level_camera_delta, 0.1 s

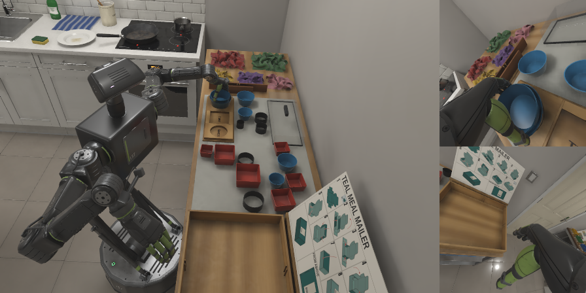R -150 831 468, 0 100 0, 90 0 -43, 96, tips 15 -12 123, 21 106 124, 4 106 125, -13 107 122, -28 104 102. L 53 1053 1536, 2 100 -1, -53 0 -85, 96, tips 15 16 121, 21 -111 121, 4 -109 125, -12 -105 122, -28 -103 103. Base. Camera 1140, 3 69 72, 100 -5 0

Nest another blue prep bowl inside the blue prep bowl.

R500500500 L500501500t499494501i500507502m500507501r500503501l500500500 B500500500
